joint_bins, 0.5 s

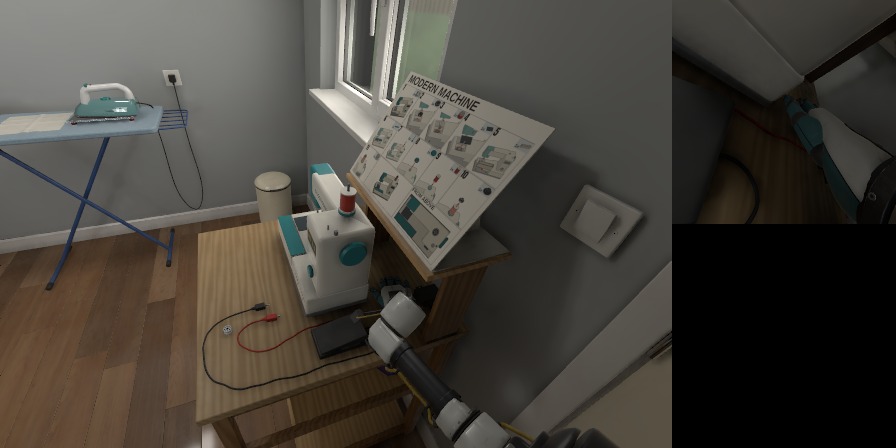R joints -1 28 91 -9 -56 40, 437 -485 707, 1 -24 -97, 85 -50 13, 30, tips 56 104 74, 27 143 97, 4 154 101, -18 145 97, -40 123 85. Torso joints 302. Base. Head -33 34. Camera 99 -53 1415, 66 -45 -61, -54 -84 3

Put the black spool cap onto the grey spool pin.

98 140 155 144 145 114 74 128 128 128 128 128 128 128 128 128 128 128 128 128 128 128 128 128 128 128 128 128
